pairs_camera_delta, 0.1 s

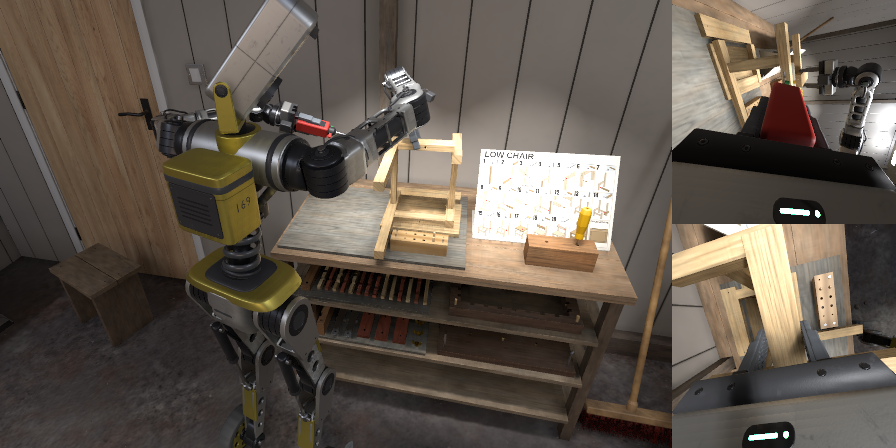R 258 -260 1398, 37 83 42, -24 53 -82, 44. L -67 -324 1476, 96 27 2, 17 -53 -83, 42. Base. Camera 1620, -4 -85 -53

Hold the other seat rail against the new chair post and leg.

R: position x=+0 y=+0 z=+0 rotation rx=+0.0 ry=+0.0 rz=-0.1 grip=-10 | L: position x=+7 y=+30 z=+7 rotation rx=+10.6 ry=+10.3 rz=-5.8 grip=-10 | base forward=+0 left=+0 turn_left=+0.0
